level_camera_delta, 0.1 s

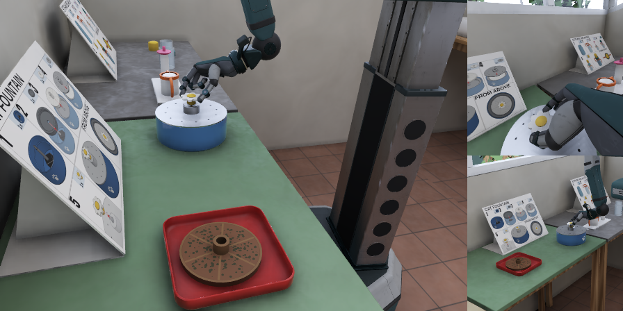R -94 346 899, -45 62 -64, -82 0 58, 29, tips 14 16 124, 14 75 125, 6 45 63. Camera 465, 2 50 86, 100 -4 0

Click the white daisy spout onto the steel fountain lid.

R501507501500500500485t503536489i505465488m500500500
